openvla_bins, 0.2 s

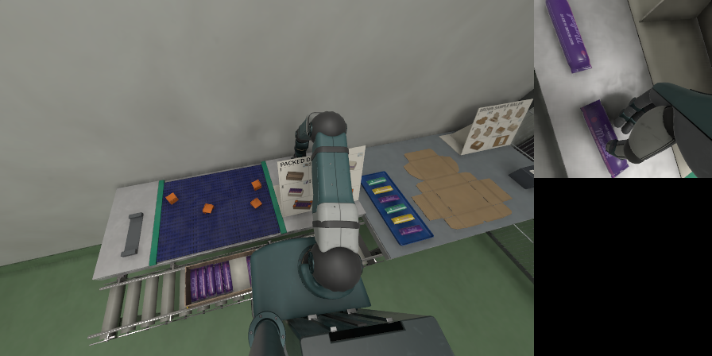R 160 -91 1049, -42 14 90, 56 82 13, 21, tips 15 29 124, 21 65 125, 4 65 125. Base. Head -7 56. Camera 1718, 0 -56 -83

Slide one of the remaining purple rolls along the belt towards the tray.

127 133 136 128 128 128 56 128 128 128 128 128 128 128 128 128 128 128 128 128 128
